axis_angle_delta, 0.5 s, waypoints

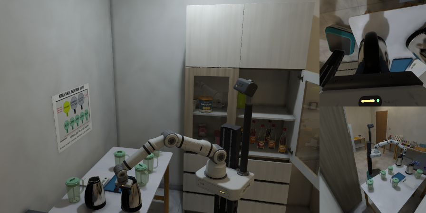R 587 -382 210, -34 -15 -93, 40 -91 0, 33. Base. Camera 1633 817 1255, -73 -63 -27, -65 76 -1

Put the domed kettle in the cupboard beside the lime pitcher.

position: -15.8 0.2 10.7; rotation: -0.03 0.09 1.00 18.6; gripper: 0.1
base: 0.0 0.0 0.0
